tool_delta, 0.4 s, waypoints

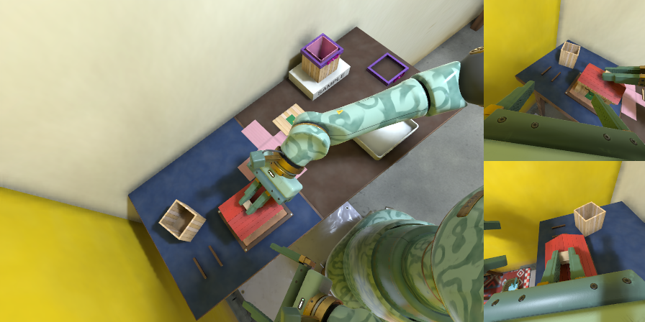R -90 592 120, -66 57 -49, -59 1 80, 17. L -57 574 -28, -74 55 39, 47 1 88, 110. Base. Camera 712, -16 92 35, 98 17 0

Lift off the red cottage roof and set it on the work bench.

R510498480500500500483 L500500499499500500500 B500500500
